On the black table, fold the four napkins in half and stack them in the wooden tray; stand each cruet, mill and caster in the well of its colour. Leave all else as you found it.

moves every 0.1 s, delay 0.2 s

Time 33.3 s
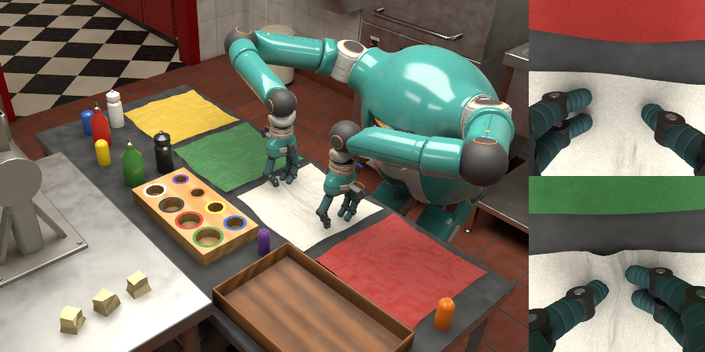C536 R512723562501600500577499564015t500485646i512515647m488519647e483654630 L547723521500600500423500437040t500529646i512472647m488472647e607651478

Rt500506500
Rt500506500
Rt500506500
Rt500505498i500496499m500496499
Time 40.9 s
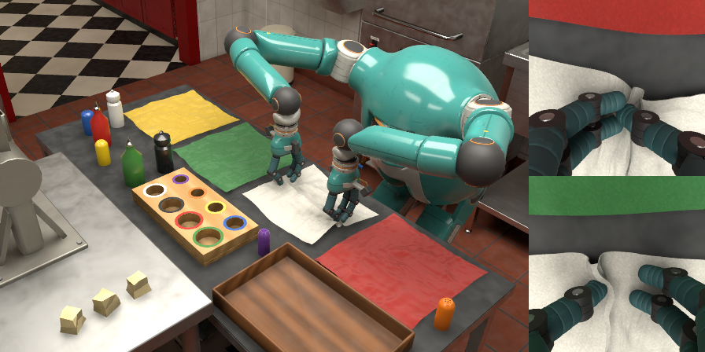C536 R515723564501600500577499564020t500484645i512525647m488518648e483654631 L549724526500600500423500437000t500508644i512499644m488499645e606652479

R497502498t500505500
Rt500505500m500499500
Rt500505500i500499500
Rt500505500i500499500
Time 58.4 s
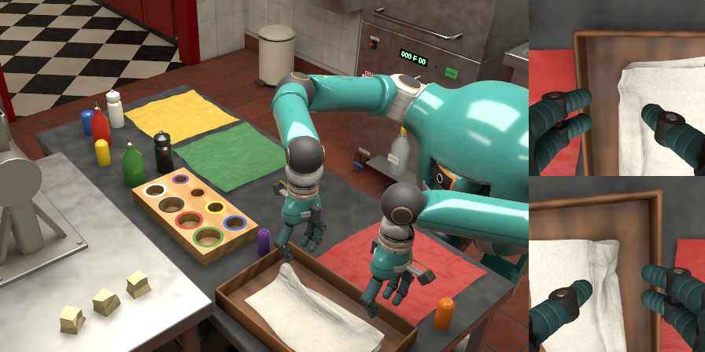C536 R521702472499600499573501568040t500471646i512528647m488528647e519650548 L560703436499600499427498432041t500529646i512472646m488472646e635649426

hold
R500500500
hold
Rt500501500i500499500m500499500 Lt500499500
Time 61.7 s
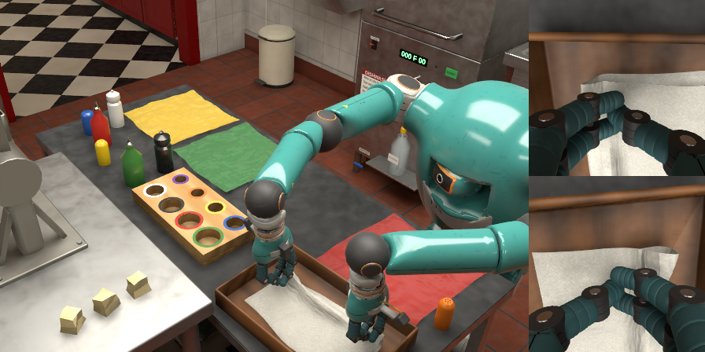C536 R510716463513598512572482567000t500497644i512503646m488503646e534662524 L553718428512598512428517433000t500501643i512497645m488497645e619660433

Rm500499499
Lt500501500
R501500500 L500501500
R501501501 L500503500
R502503502 L500505499
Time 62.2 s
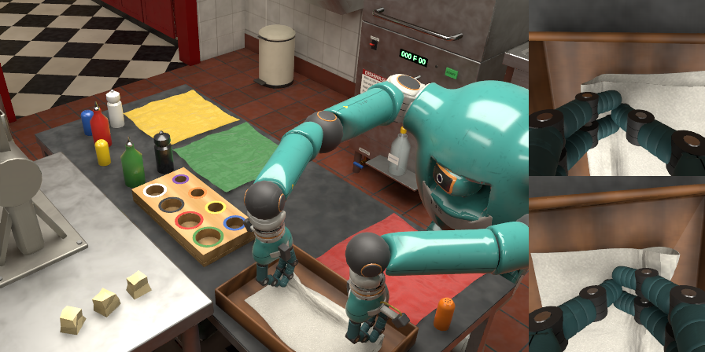C536 R510717463513598512572482567000t500496644i512505646m488504646e534662524 L553718428512599512428517433000t500504644i512495646m488496646e619660433

R502504502 L499506499
R502503502 L499507500
R502503502i500499500 L500507500
R502503502 L500505500t500499500
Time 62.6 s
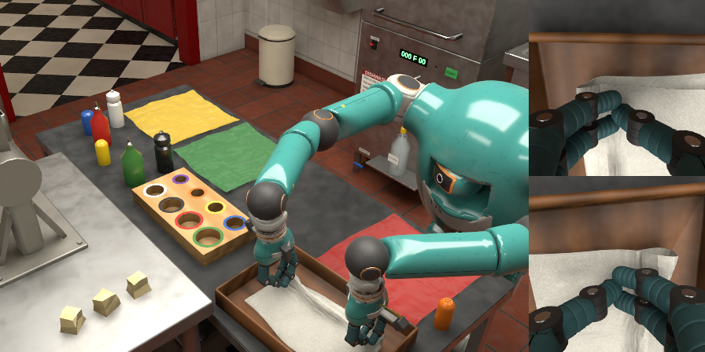C536 R511718464513598512572482567000t500496644i512505646m488504646e532662526 L552720428512599512428517433000t500504644i512495646m488496646e619661433

R502503501 L500503500i500501500
L500502500
hold
Lt500490495i500508496m500508496
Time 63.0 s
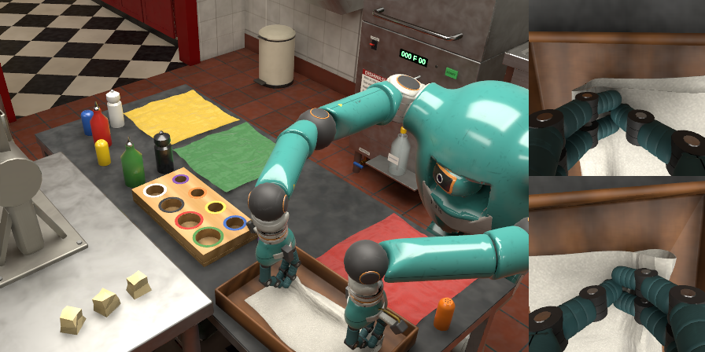C536 R512719464513598512572483567000t500495644i512504646m488504646e531663527 L552722428512599512428517433000t500504644i512496646m488496646e619662433

Lt500480488i500516491m500516491
R500500501 Lt500475484i500521488m500521488
R501501502 L500501500
R502502502 L500502500i500519489
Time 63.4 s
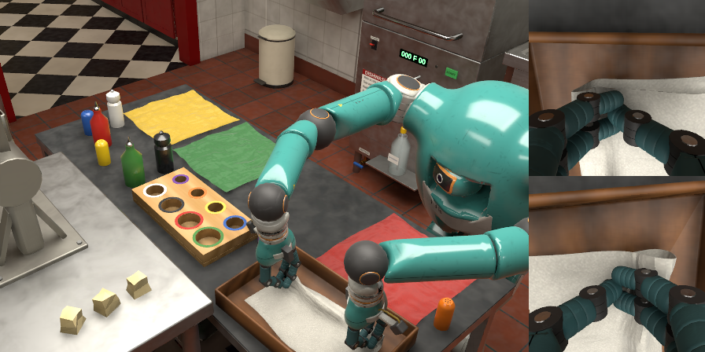C536 R512719464513598512572483567000t500495644i512504646m488504646e531663527 L552722428512599512428517433000t500501642i512498645m488497645e619662433

R504502503 L501502501m500518490
R505501504 L502501502i500518490
R505500505 L503500503
R505500505t500511494i500492496m500491496 L503500503
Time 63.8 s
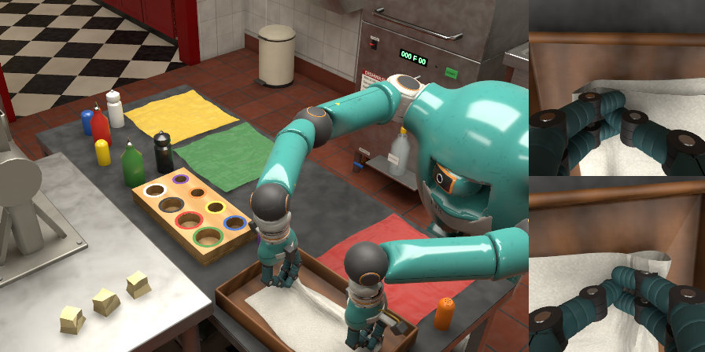C536 R513719465513598512572483567000t500495644i512504646m488504646e529663529 L553722428512599512428517433000t500499642i512499645m488498644e619662432

R505500505t500521487i500484491m500483491 L503500503
R505500504t500526483i500480488m500479488 L503500503
R503500503m500479488
Rt500522485
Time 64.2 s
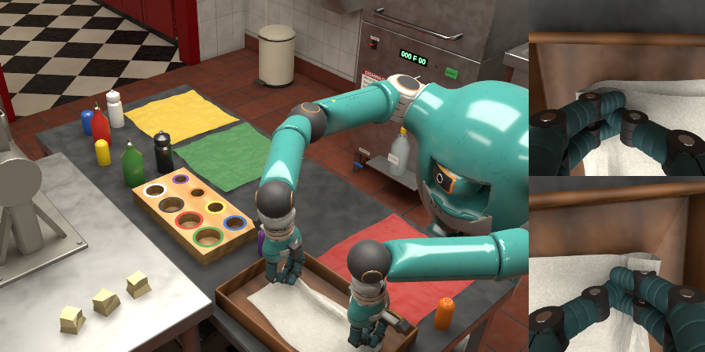C536 R515719467512599512572483567000t500499643i512502645m488502645e526662533 L554723430512599512428517433000t500499642i512499644m488499644e621662431

Rm500481489 L500500500
hold
R501500500
R502501501 L502500501
R503501502 L503501502
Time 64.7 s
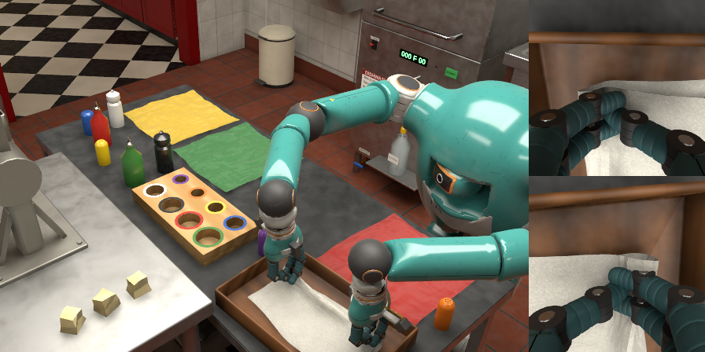C536 R516719468513598512572483567000t500500642i512502644m488500645e525662534 L554723430512599512428517433000t500499642i512499644m488499644e622662431

R504502503 L503501503
R504502504 L503500503e501494499
R503502504 L503500503e501494499
R503501503 L504500502e503499497
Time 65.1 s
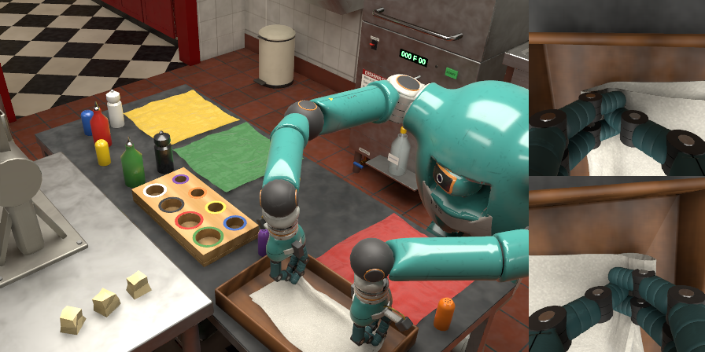C536 R517720469512598512572483567000t500500642i512502644m488500645e524662535 L555723431512599512428517433000t500499642i512499644m488499644e623662430

R504501503 L504501502
R504501503 L503500503
R504501503 L503499503
R504502503 L503500503
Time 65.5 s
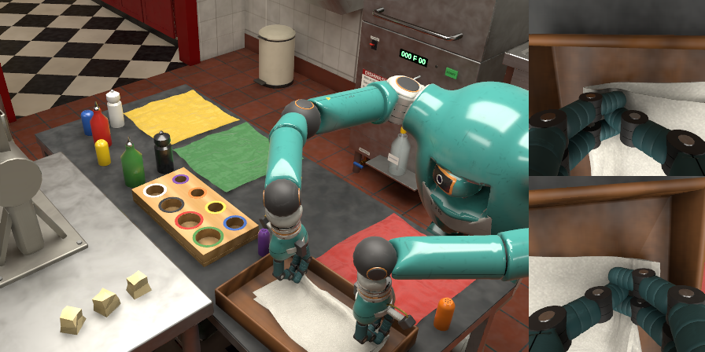C536 R518720470512599512572483567000t500500642i512502644m488500645e523662537 L557723432512599512428517433000t500499642i512499644m488499644e624661429

R502501502
hold
hold
hold
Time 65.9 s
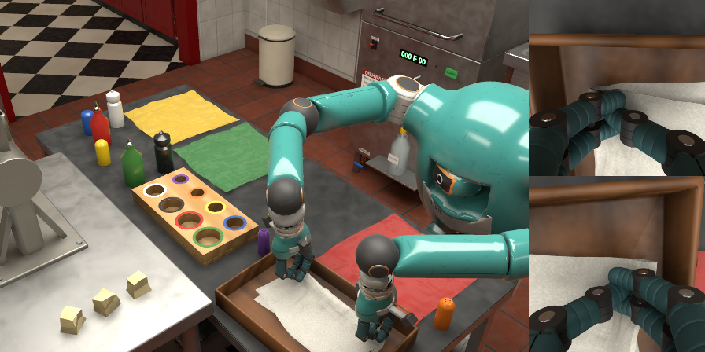C536 R520721471512599512572483567000t500500642i512502644m488500645e522662539 L558723433512599512428517433000t500499642i512499644m488499644e625660428

R500494500 L500494500499500500500
R499487499499500501500 L500487499498500501500
R499479499497500503500 L499479499498500502500
R499475499497500503500t500521486i500483490 L499474499498500503500t500480486
R499474500497500503500t500514491i500488493m500488493 L499473500498500503500t500487492i500511494m500512494
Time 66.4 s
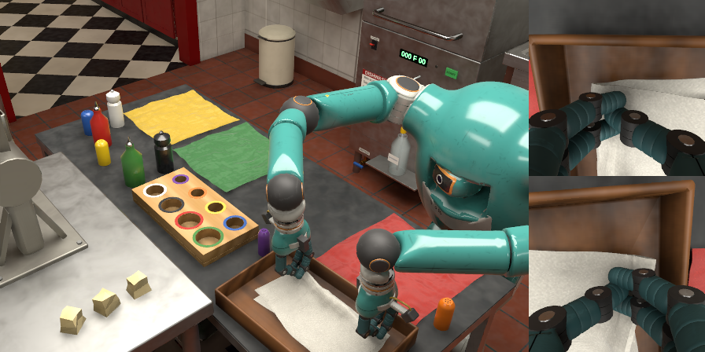C536 R519717471511599511573484567000t500500642i512501644m488500645e522661539 L558719433511599510427515433000t500499642i512499644m488499644e626659428

R500475500498500503500t500500499i500499499m500500499 L499474500498500503500t500500499i500500499m500501499
R501475501498500502500t500487503i500510502m500512502 L499476501498500502500t500514503i500489502m500489502
R502476501498500502500t500489503i500508502m500509502e502483503 L500476501498500502500t500512503i500492502m500492502
R502477501498500502500t500485503i500512502m500513502 L500476501498500502500t500516503i500487502m500487502
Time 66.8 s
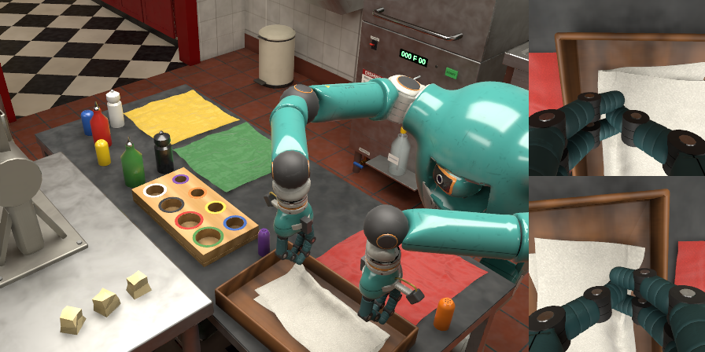C536 R519706471507600507573490568000t500498643i512503645m488502645e522655541 L557708433507599507427510433000t500501642i512497645m488497645e628653429

R502477501498500502500t500493501i500506501m500506501 L500476501498500502500t500508501i500494501m500494501
R502478502498500502500t500492500i500508500m500508500 L500478502498500502500t500508500i500492500m500492500
R502479503499500502500t500497500i500503500m500504500 L500479503498500502500t500504500i500496500m500496500
R503480503499500502500t500494500i500506500m500506500 L501479503498500502500t500506500i500494500m500494500
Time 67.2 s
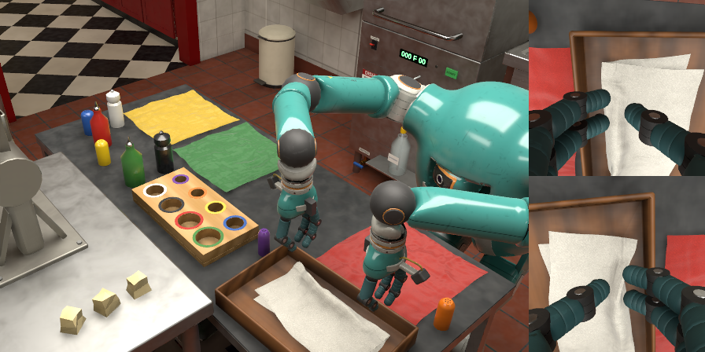C536 R520696471504600503573495568011t500485645i512513647m488513647e522649543 L557698433504600504427506432013t500516645i512486647m488486647e629648429

R504482503498500502500 L501481503498500502500
R503485503498500502500t500496500i500505500m500504500 L501485503498500502500i500496500m500496500
R502489502i500503500m500503500 L500489502
R501495501 L500495501
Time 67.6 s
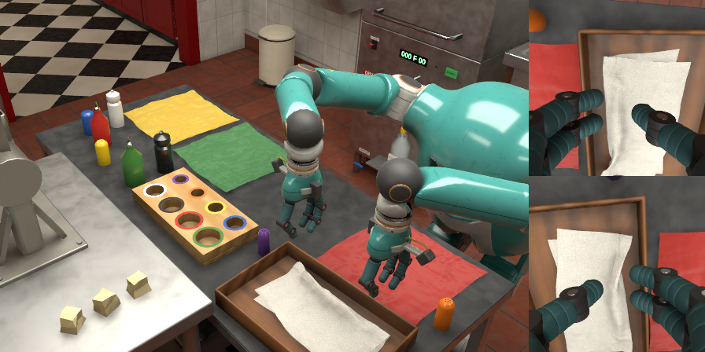C536 R521688473501600501573499568022t500479645i512519647m488519647e523644545 L557689434501600501427501432024t500521645i512481647m488481647e630644430

R501499500500500500500 L500499500
L500500500
hold
L499500499i500501500m500501500
L495503496499500502500t500497499i500503499m500503499
L491507493497500503500t500498501i500503500m500503500
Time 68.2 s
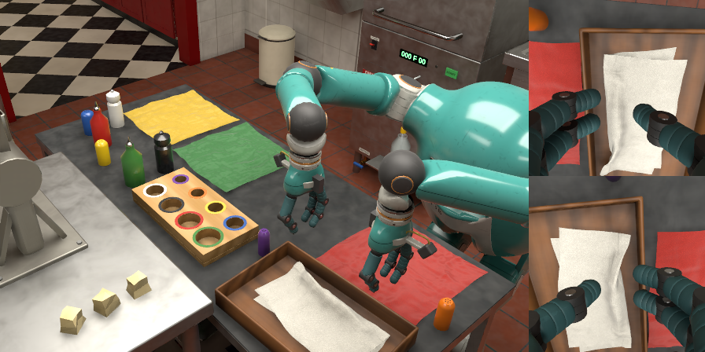C536 R522686473500600500573500568026t500478645i512521647m488521647e523643546 L557687435500600500427501432026t500522645i512479647m488479647e630642431

L486511489496500504500t500496499i500504499m500504499
L482514485495500505500t500489496i500509497m500509497
L481516484495500506500t500499500i500501500m500501500
L482517485495500506500t500493498i500505498m500505498
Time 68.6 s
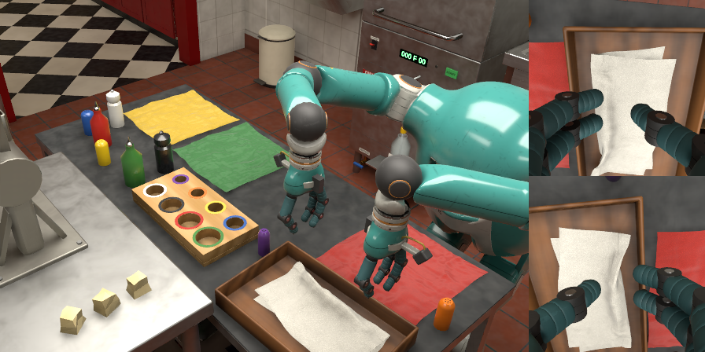C536 R522686473500600500573500568026t500478645i512521647m488521647e523643546 L553690432497600497427495432021t500520645i512482646m488481646e629643431

L483519486495500506500t500503503i500499502m500499502
L484520487495500506500t500499500i500501500m500501500
L485520488494500506500t500491497i500507498m500507498e498506499
L487521488494500506500t500499501i500501501m500501501
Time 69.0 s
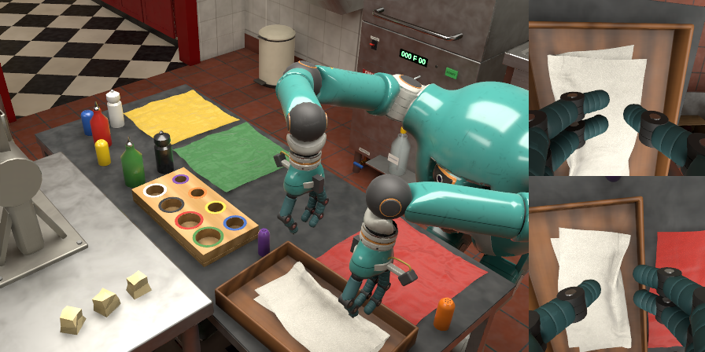C536 R522686473500600500573500568026t500478645i512521647m488521647e523643546 L545697425488599490427484433011t500514643i512486645m488486645e627648431

L488521489495500506500t500492497i500506498m500507498
L489524490496500505500t500503503i500499502m500499502
L489525491496500505500t500495499i500504499m500504499
L490525492496500505500t500488494i500510496m500510496
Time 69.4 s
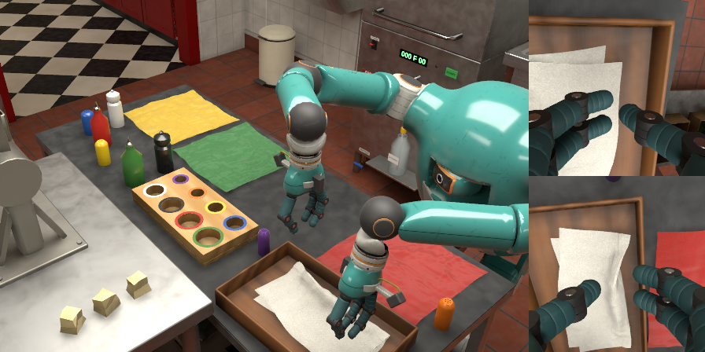C536 R522686473500600500573500568026t500478645i512521647m488521647e523643546 L539706419480596482429473435005t500511644i512489645m488489645e626651430

L493521494496500505500t500499500i500501500m500501500
L496516496497500503500t500506503i500496502m500496502
L498508497t500509504
hold
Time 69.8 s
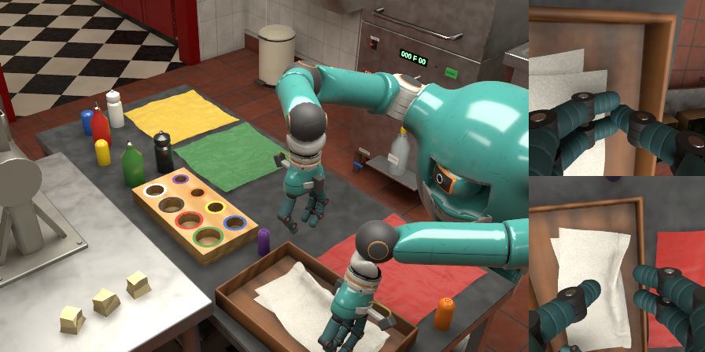C536 R522686473500600500573500568026t500478645i512521647m488521647e523643546 L535716416474593476431464437000t500504641i512494644m488495644e625657429

L500500500
hold
L500501500
L500504500
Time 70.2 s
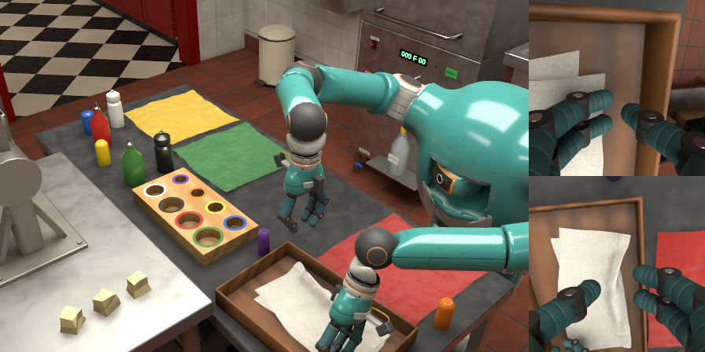C536 R522686473500600500573500568026t500478645i512521647m488521647e523643546 L535718415473593475432463437007t500512645i512489646m488489646e625658429

L500507500
L500508500
L500506500
L500504500
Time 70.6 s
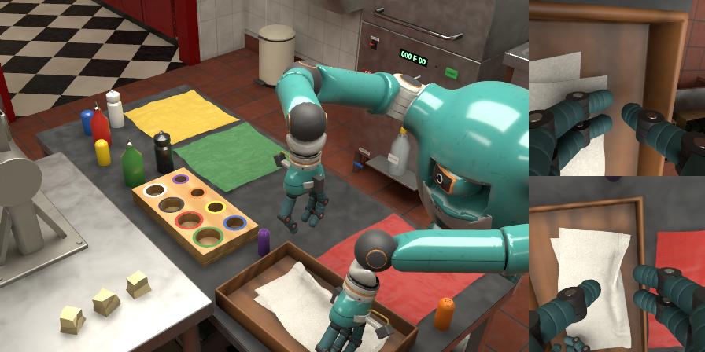C536 R522686473500600500573500568026t500478645i512521647m488521647e523643546 L535720415473593475432463437007t500512645i512489646m488489646e625658429

L500502500500500501500
hold
L500500500
hold
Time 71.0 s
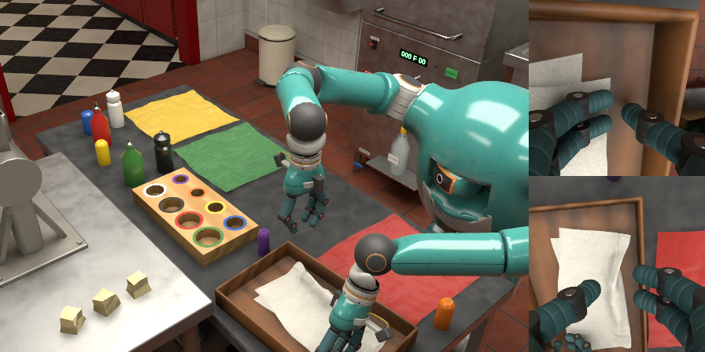C536 R522686473500600500573500568026t500478645i512521647m488521647e523643546 L535722415472593475432463437007t500512645i512489646m488489646e625659429

hold
L500501501
L501501501
L503501500
L504501498
L505501498
L505501498
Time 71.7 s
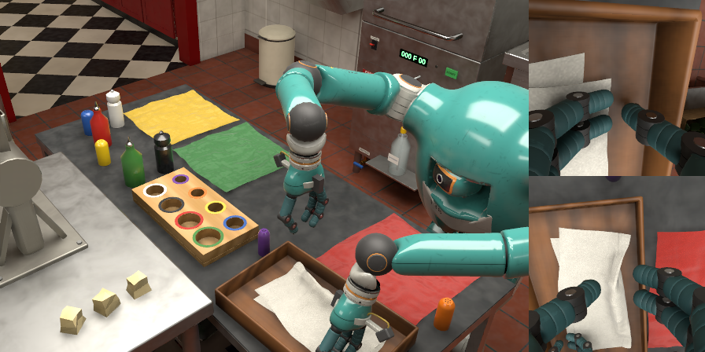C536 R522686473500600500573500568026t500478645i512521647m488521647e523643546 L535722415472593475432463437007t500512645i512489646m488489646e626659428

L505501498i500499501
L504501498
L504501498
L504501498i500498501m500499501
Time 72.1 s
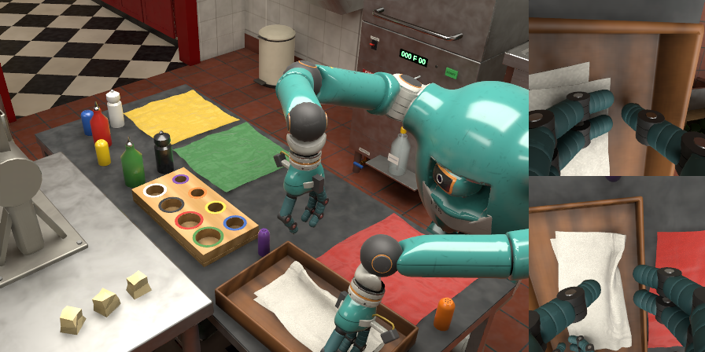C536 R522686473500600500573500568026t500478645i512521647m488521647e523643546 L537722415472593475432463437006t500513645i512489646m488489646e628659427

L503500499m500498501
hold
Li500497501
hold
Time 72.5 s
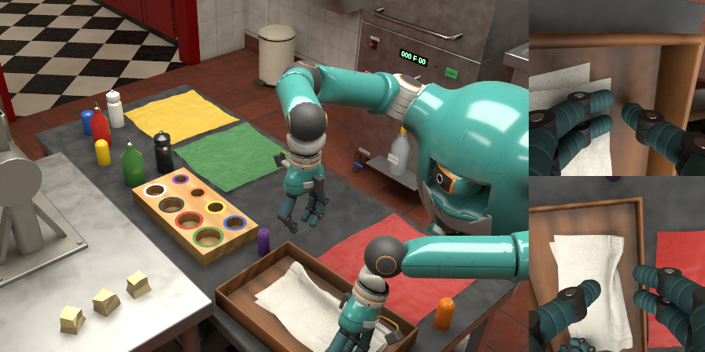C536 R522686473500600500573500568026t500478645i512521647m488521647e523643546 L539722414472593475432463437006t500513645i512490646m488490646e629659426

L500501500
L502501500i500497501
L503501500
L504501500m500498501
L503500500
L502497500i500497501
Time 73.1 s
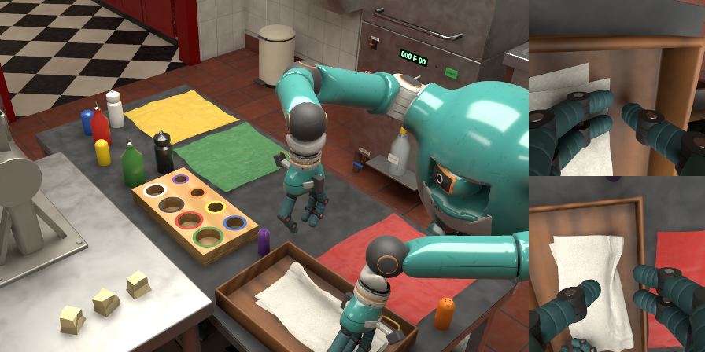C536 R522686473500600500573500568026t500478645i512521647m488521647e523643546 L539722414472593475432463437007t500513645i512489647m488489647e630659426

L501491500
L502483501501500499500i500499500m500499500
L503478503502500497500i500501499m500501499
L502485502i500502499
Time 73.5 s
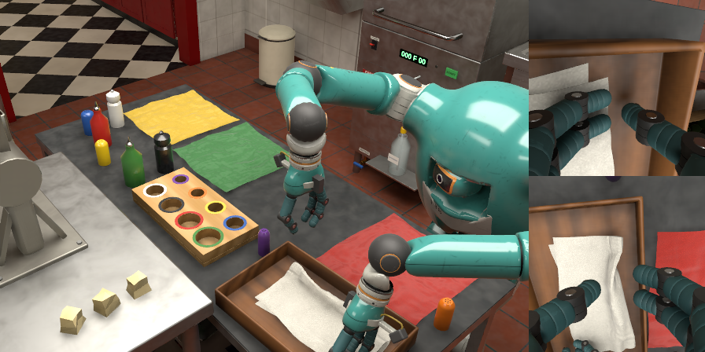C536 R522686473500600500573500568026t500478645i512521647m488521647e523643546 L540721414472593475432463437008t500513645i512487647m488488647e631658425

hold
L500499500
hold
L500498500t500501500i500499500m500499500
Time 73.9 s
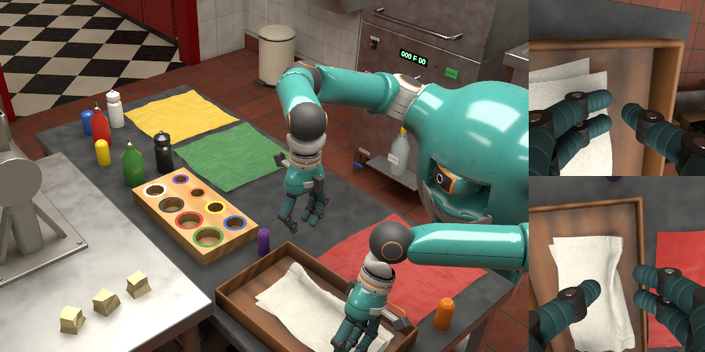C536 R522686473500600500573500568026t500478645i512521647m488521647e523643546 L541715415475594477431466436007t500513645i512488647m488489647e631655426

L501493502502500499500
L503486504503500497500t500502500i500498500m500498500
L507477508504500495500
L510472511505500494500t500503500i500497500m500497500
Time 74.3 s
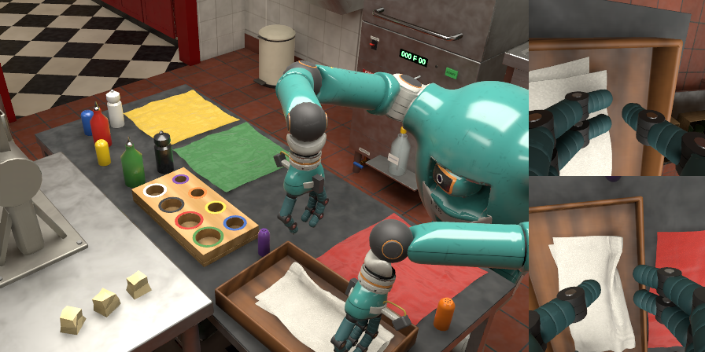C536 R522686473500600500573500568026t500478645i512521647m488521647e523643546 L541713415475594478431467436008t500513645i512488646m488488646e631655426

L512471513506500493500m500497500
L514473514507500493500t500504500i500496500m500495500
L515475516506500493500
L516476517506500493500t500504500i500496500m500496500e500485505
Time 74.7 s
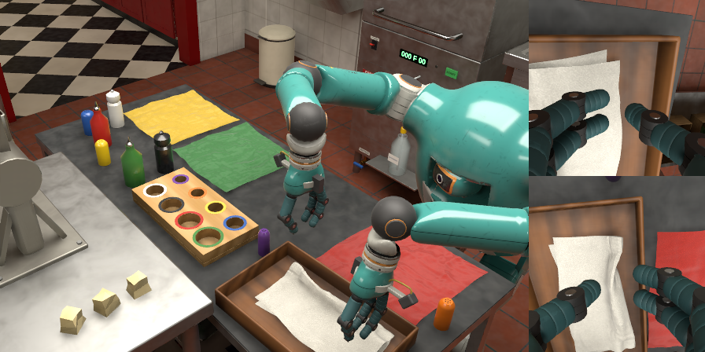C536 R522686473500600500573500568026t500478645i512521647m488521647e523643546 L545702420483597485429477434013t500516645i512485646m488486646e630650428

L518478519507500492500t500503500i500496500m500497500e501485505
L519479519507500492500t500504500i500496500m500497500
L516484516505500494500
L512491512503500496500
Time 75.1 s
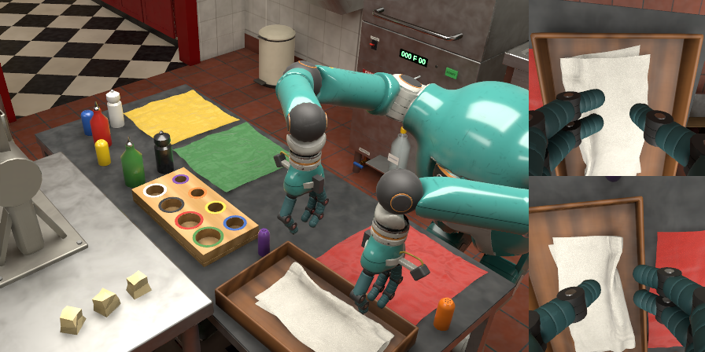C536 R522686473500600500573500568026t500478645i512521647m488521647e523643546 L553692428493600494427491432022t500520645i512481646m488481646e631644430

L507495507502500498500m500499500
hold
hold
hold
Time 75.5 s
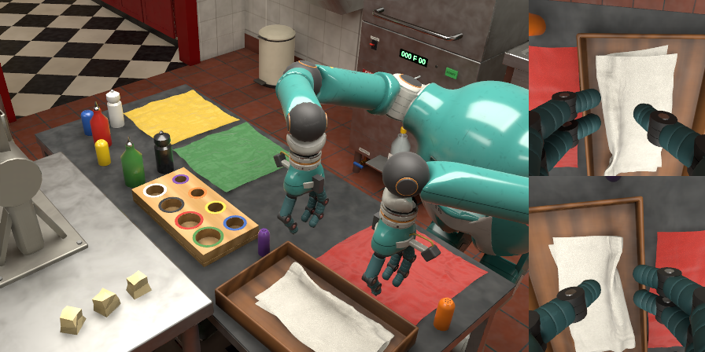C536 R522686473500600500573500568026t500478645i512521647m488521647e523643546 L558687433500600500427500432027t500523645i512479647m488479647e632641430

hold
R506499505t500499500 L506499505
R514497511t500498500i500502500m500502500 L513497511500501500500t500501500i500498500m500498500
R523494518500501500500 L521494517
R529493523t500498500i500503500m500503500 L527493522500501500500t500502500i500497500m500497500
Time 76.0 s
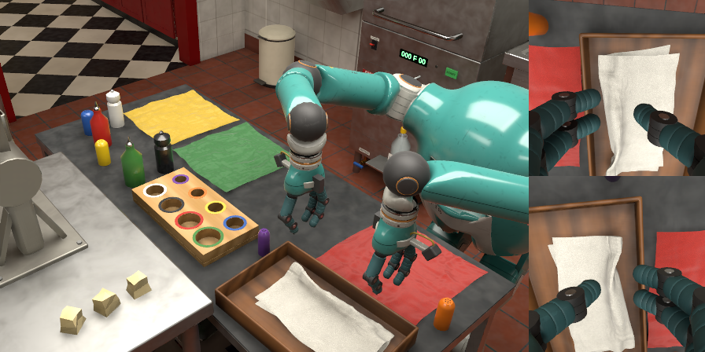C536 R522686474500600500573500568026t500478645i512521647m488521647e522642547 L559687434500600500427500432027t500523645i512479647m488479647e633641430

R532492525500502500500 L530492524t500502500
R532492525t500498500i500502500m500502500 L530492524500501499500t500503500i500498500m500498500
R532492524 L530492524t500502500
R532493524501501499500t500497500i500502500m500502500 L529492524501501500500t500502500i500498500m500498500
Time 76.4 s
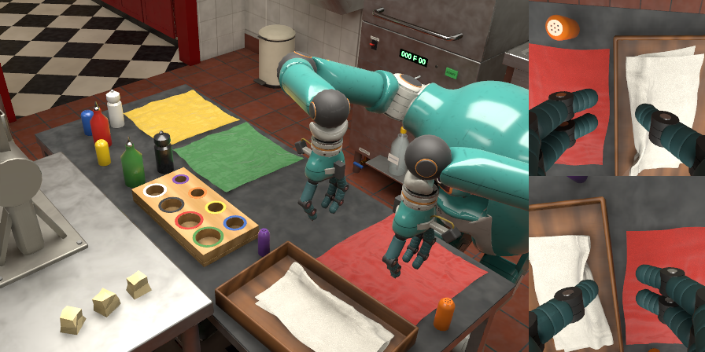C536 R534683483500600500575500567031t500476645i512524647m488524647e520640555 L569684443499600500426499433031t500524645i512476647m488476647e642638427

R532492524t500498500 L529493523501501500500
R531492524500501500500t500497500i500502500m500502500 L529493523500502499500t500502500i500498500m500498500e518490500
R531493524500501500500 L529493524m500498500
R530493524501502499500i500502500m500502500 L529493524t500502500i500498500m500498500
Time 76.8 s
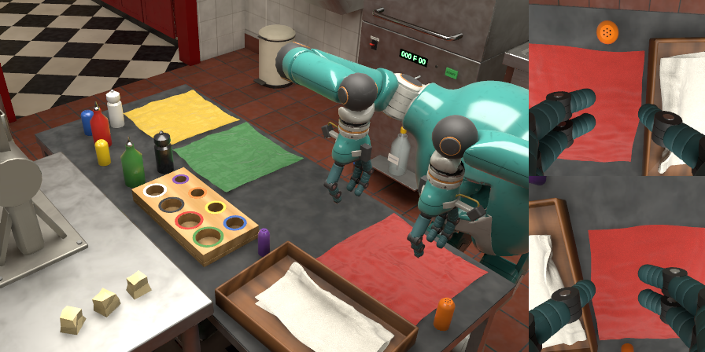C536 R547679494500600500575500566035t500473645i512526647m488526647e519636561 L582681453499600500425499434035t500527645i512474647m488475647e650636425

R525494520 L523494519501501500500
R518496514e503492505 L517496513
R509498507 L508497506
L503499502
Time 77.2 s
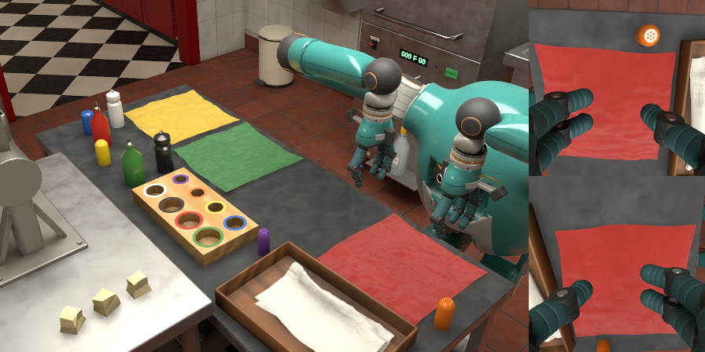C536 R560676503500600500577500564039t500471645i512527647m488527647e520633565 L594678463500600500423499436039t500529645i512473647m488472647e657632425

hold
hold
R500508500m500499499 L500509500i500501500m500501500
R500518500i500499499m500498499 L500518500t500499500
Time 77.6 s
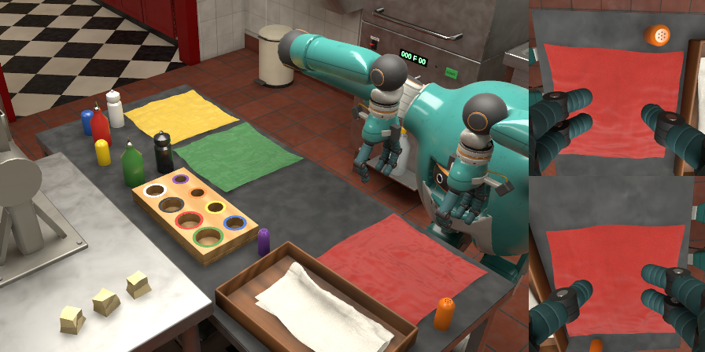C536 R562676505500600500577500564039t500471645i512528647m488528647e521631566 L596677465500600500423500436040t500529645i512472647m488472647e659632426

R500530500t500504499i500496499m500496499 L500529499t500496499i500503499m500503499
R500537500t500502500i500497500m500498500 L500537499t500497500i500502500m500502500
R500541500t500505499i500496499m500497499 L500541500t500495499i500504499m500504499
R500541500t500501500i500499500m500499500 L500541500t500499500i500502500m500502500
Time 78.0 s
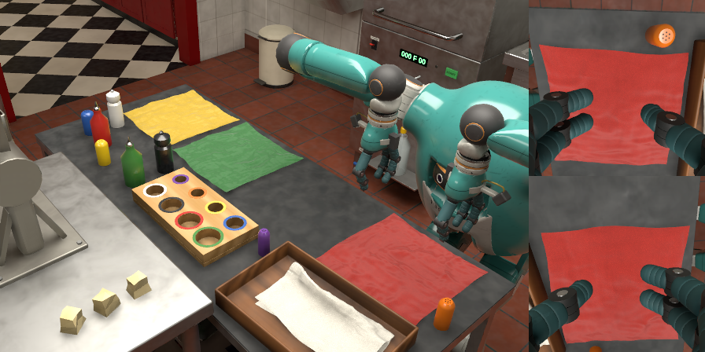C536 R562683505500600500577500564038t500472645i512527646m488526646e519635566 L596684465500600500423500436038t500528645i512473647m488473647e658635424

R500541500t500504499i500497499m500497499e495515497 L500541500t500496499i500503499m500503499e497513495
R500541500t500501501i500499501m500499501 L501541500t500500501i500501501m500501501
R500540501t500504500i500497500m500497500 L501540500t500496500i500503500m500503500
R500539501t500500501i500499501m500500501 L501539500t500500501i500501501m500501501
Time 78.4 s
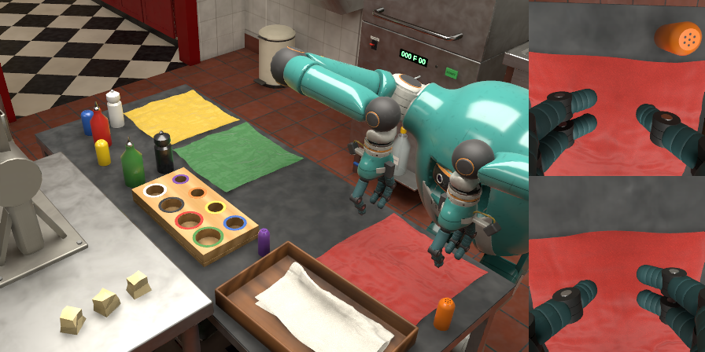C536 R562701505500600501577500564031t500475645i512524646m488524646e516642564 L596702465500600500423500436031t500524645i512476646m488476646e657642421

R500532500t500504499i500497499m500497499 L500532500t500496499i500503499m500503499
R500523500t500499500i500501500m500500501 L500523500t500501500i500499500m500499500
R500512500i500501500 L500512500m500499500
Rt500498501m500501501 Li500499501
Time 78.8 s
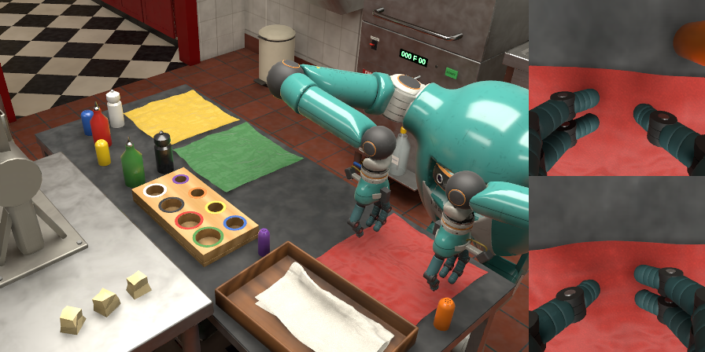C536 R562717505500600501577500564027t500478645i512522646m488522646e514650562 L596718465500600500423500436027t500522645i512478646m488478646e655649419

L500500500
hold
R500500500
R500503500 L500503500
R500506500 L500506500
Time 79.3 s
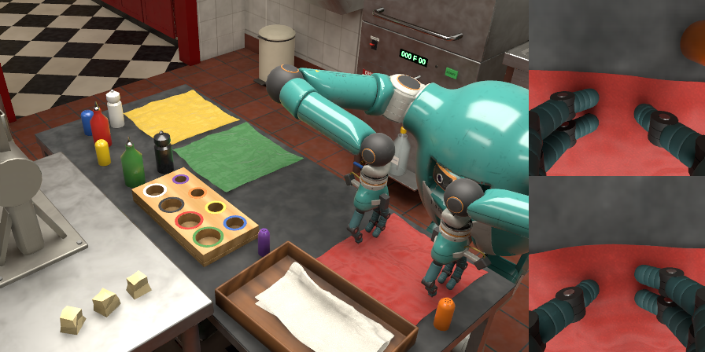C536 R562720505500600500577500564029t500477646i512522646m488522647e514652561 L596721465500600500423500436029t500523645i512477647m488477646e655650419

R500507500 L500507500
R500505500 L500505500
R500503500 L500503500
R500502500 L500502500
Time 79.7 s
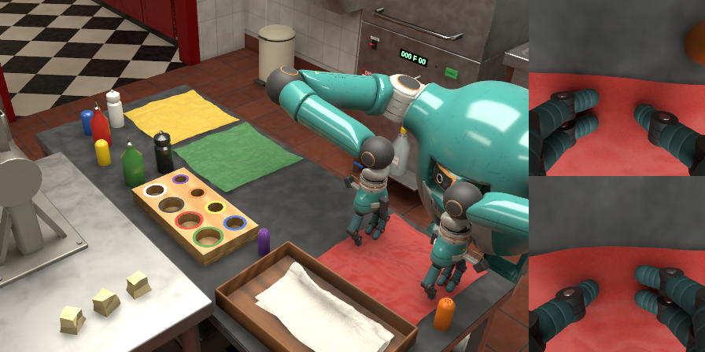C536 R562723505500600500577500564029t500477646i512522646m488522647e514653561 L596724465500600500423500436029t500523645i512477647m488477646e654651419

hold
Rm500501500
Li500499500
hold
Rt500504500i500497500m500496500 Lt500497500i500504500m500504500
Rt500505500i500496500m500495500 Lt500496500
Rt500505500i500496500 Lm500505500
Rt500506500i500496500m500495500 Lt500496500i500505500m500505500
